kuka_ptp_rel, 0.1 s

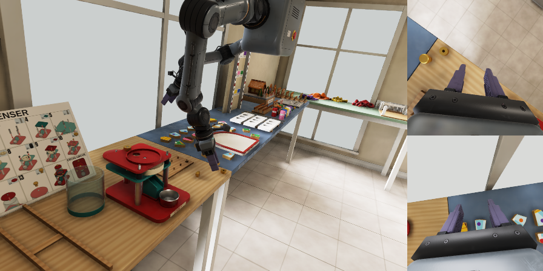R joints 53 -1 -86 74 -60 -67 -38, 486 95 198, 55 -3 -84, 1 -100 4, 57. L joints -10 83 -67 109 -35 -10 125, -1 407 92, -36 -22 -91, -44 90 -5, 44. Torso joints 768. Base. Camera -370 1253 550, 43 -83 -35, -86 -50 12

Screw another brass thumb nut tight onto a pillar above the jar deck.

L: PTP_REL {A1 -1.61, A2 0.44, A3 -0.90, A4 1.34, A5 6.08, A6 -3.36, A7 -2.50}
